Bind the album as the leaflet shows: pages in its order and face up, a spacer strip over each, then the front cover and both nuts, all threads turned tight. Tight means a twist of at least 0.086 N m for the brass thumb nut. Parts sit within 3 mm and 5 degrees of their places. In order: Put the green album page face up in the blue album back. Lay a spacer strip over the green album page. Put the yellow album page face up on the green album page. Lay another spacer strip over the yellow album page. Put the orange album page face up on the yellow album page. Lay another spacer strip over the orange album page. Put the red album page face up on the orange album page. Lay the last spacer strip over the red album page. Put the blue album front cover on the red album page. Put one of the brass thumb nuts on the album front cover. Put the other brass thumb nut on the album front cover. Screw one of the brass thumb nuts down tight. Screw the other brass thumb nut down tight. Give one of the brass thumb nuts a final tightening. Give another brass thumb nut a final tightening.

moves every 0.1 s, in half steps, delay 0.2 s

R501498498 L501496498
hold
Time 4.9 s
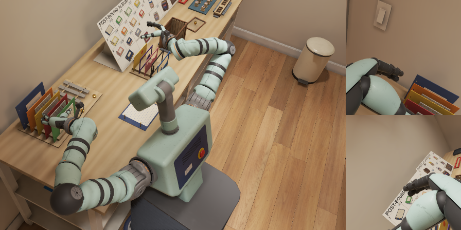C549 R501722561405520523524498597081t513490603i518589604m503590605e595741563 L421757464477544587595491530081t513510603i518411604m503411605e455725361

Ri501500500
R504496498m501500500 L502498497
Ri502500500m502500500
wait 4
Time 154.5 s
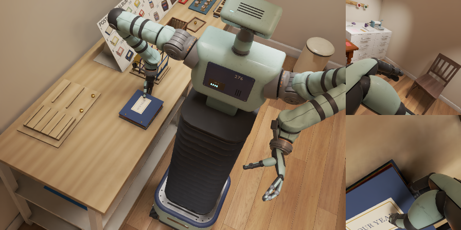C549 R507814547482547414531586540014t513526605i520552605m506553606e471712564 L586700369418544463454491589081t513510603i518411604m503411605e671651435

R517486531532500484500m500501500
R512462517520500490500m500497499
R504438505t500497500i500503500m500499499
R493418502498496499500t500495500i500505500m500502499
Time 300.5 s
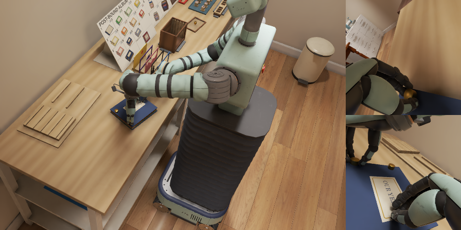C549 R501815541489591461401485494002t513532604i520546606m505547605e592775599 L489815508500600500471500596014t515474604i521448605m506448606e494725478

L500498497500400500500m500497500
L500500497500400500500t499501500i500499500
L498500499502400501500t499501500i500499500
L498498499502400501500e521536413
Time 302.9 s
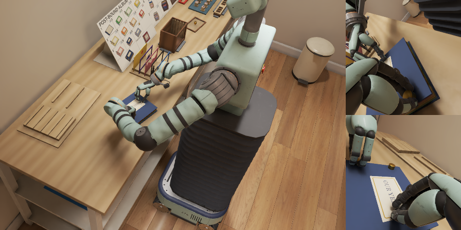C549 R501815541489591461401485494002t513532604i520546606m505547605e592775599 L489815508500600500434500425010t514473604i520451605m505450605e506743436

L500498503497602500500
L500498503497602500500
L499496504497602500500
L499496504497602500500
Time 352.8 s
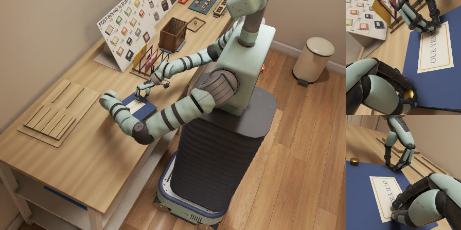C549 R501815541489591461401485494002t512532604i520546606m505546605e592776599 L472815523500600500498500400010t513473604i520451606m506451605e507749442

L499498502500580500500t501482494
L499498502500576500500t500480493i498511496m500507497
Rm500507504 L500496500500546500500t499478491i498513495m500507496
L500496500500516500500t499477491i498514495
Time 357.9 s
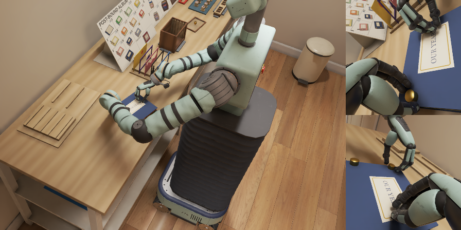C549 R501815541489591461401485494002t513532604i520546606m505547605e592776599 L472815523500600500498500400024t513479604i520442605m506442605e506747442

Lt500496500i500505500m500504500
Lt500497500i500505500m500504500
Lt500497500i500505500m500504500
Rm500508505 Lt500502500i500501500m500505500
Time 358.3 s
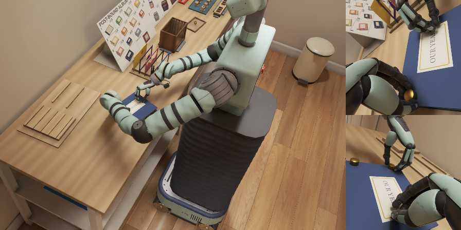C549 R501815541489591461401485494002t513532604i520546606m505547605e592776599 L472815523499600500498500400015t513475604i520447605m506447605e506747442

Lt499500500i500502500m500501500
Lt501491497i499505498m499503498
Lt501483495i498509497m499506497
Lm499507497
L500500500t501484495i498509497
L500500500500506500500
L500498500500534500500i498510496m500506497
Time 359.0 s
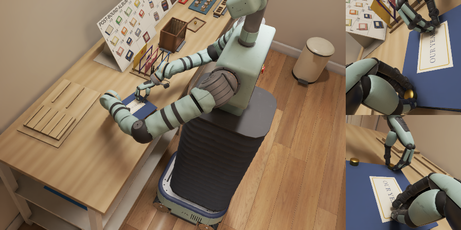C549 R501815541489591461401485494002t513532604i520546606m505547605e592776599 L472815523500600500498500400010t513473604i520450605m505451605e506747442

L500500500500564500500t502484494
L499500502500578500500t501483494i498511496m500507497
Rm501508505 L499498502498576499500t501481493i498512496m500507497
L500498500497548500500t500480492m500507497
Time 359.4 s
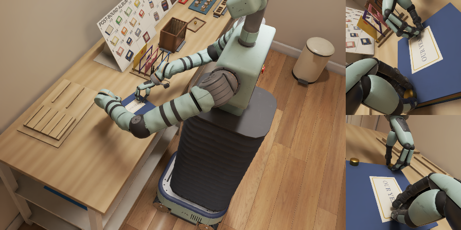C549 R501815541489591461401485494002t513532604i520546606m505547605e592776599 L472816523499600500465500406009t514473604i520450605m505452604e504746447

L500498500499518502500t498480492i498513495
Rm500509505
Rm500509505 L501498498t497480492
L501498498499504502500
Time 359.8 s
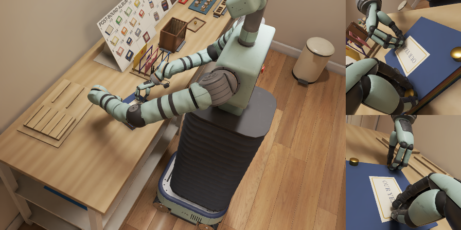C549 R501815541489591461401485494001t513532604i520546606m506546605e592776599 L472815523500600500440500420008t516472604i520450605m504453604e500743457

L501498498499530502500
Rm499509505 L501498498500554500500t496480491
L500498500500540500500
L500498500497516500500t494480491m501505497
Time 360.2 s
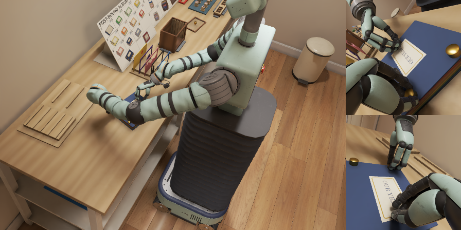C549 R501815541489591461401485494001t513532604i520546606m506546605e592776599 L472815523500600501428500430008t516472604i520450605m504453604e499742460

hold
L501498498
R503518502 Lt493480492
Rm500510505 L500498500500500500500
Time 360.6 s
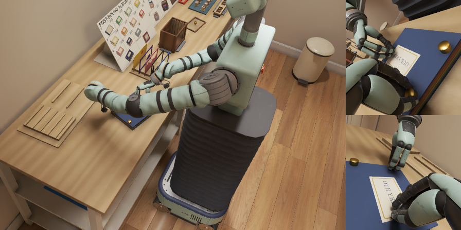C549 R501815541489591461401485494002t513532604i520546606m505547605e592776599 L472815523500600500420500440008t516472604i520449605m505453604e499741467

hold
hold
Rm500509504 Lt503484494m499504498
Lt510486495i498513495m499506497
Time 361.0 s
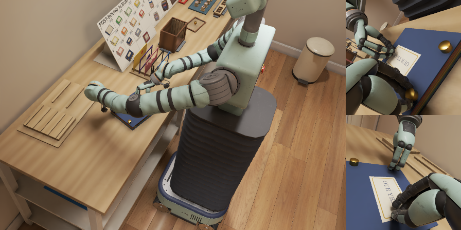C549 R501815541489591461401485494002t513532604i520546606m505547605e592776599 L472815523500600500420500440002t505467602i520450605m506454603e499741467

Li498513496m499507497
hold
Lt510490496i497512496m500506497
L499498494t509499499i498505497m500500499
Lt506511503i500496499m500492501
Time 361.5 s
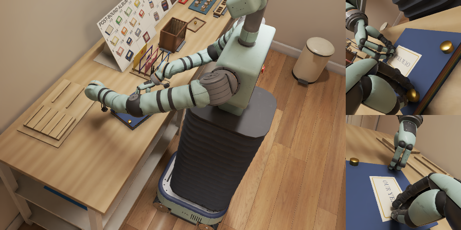C549 R501815541489591461401485494002t513532604i520546606m506548605e592776599 L472815524500600500420500440000t505462600i521451606m505454604e499741467

Rm499507505 Lt505517504i500492500m500488502
Lt506519504i500492500
L499500494t509518504i499494500
Lt507509501
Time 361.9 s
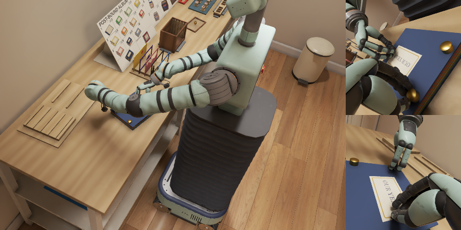C549 R501815541489591461401485494002t513532604i520546606m505547605e592776599 L472815523500600500420500440013t506471602i521446605m505446605e499741467

Lt503501501i500499500m500500499
L502498501500488500500t500497500
L502498501499456502500
L500498500500430500500t499497500
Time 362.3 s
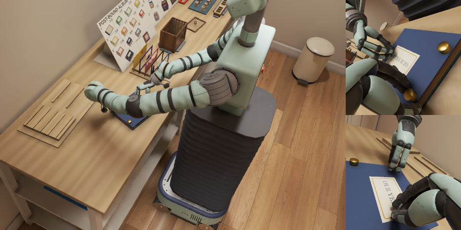C549 R501815541489591461401485494002t513532604i520546606m505547605e592776599 L472815523500600500421500439027t514482605i520442605m505442605e499741466

Rm500508504 L498498499502422501500i500501500m500500501
L500498500502422501500
L502498501503420500500
L500498503503434500500
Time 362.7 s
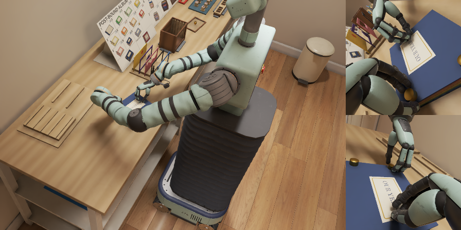C549 R501815541489591461401485494002t513532604i520546606m505547605e592776599 L472815522499600499461499408024t513479605i520443605m505442605e501744452

L500496503503464500500
hold
hold
L500500500
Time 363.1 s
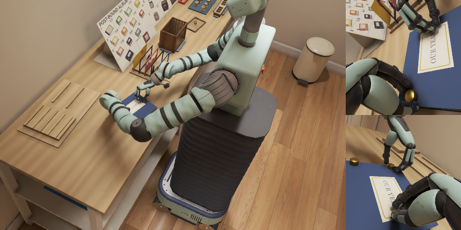C549 R501815541489591461401485494002t513532604i520546606m505547605e592776599 L472815523500600500499500400023t513479605i520443605m505443606e505745442

hold
Rm500507505
Lt500497500i500502500m500503500
L500500500t500495500i500505500m500506500
Lt500495500
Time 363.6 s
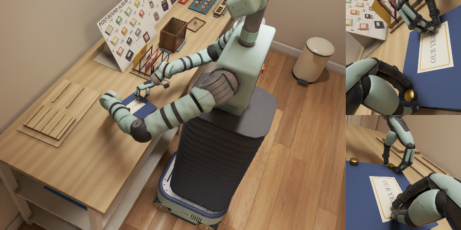C549 R501815541489591461401485494002t513532604i520546606m505547605e592776599 L472815522500600500498500400022t513478605i520443605m505443606e505745442

Lt500495500i500505500m500506500
L500498500497500500500t500500499i500505500m500506500
Li500505500m500506500
L502498501500500500500t500494498i499502499m500503498
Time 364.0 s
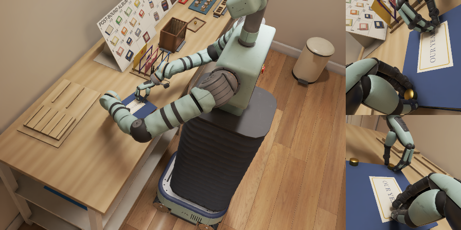C549 R501815541489591461401485494002t513532604i520546606m505547605e592776599 L472815522500600500498500400014t513475605i520448605m505449606e505745442

L500500500t501484496i498505498m499505497
Rm500508504 Lt502476492i498508496m499508495
Lt503476491i498510496m499510495
Li498512496
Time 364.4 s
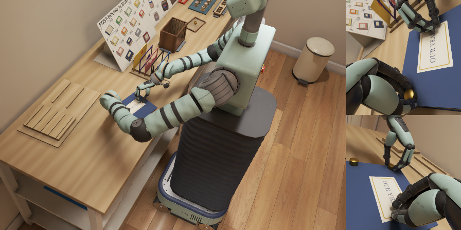C549 R501815541489591461401485494002t513532604i520546606m505547605e592776599 L472815522500600500498500400011t513473604i520449605m505451605e505745442

Lt503479492m500510495
L500498503500506500500
L500500503500536500500i498512495
L502500501500566500500
L502500501498578499500
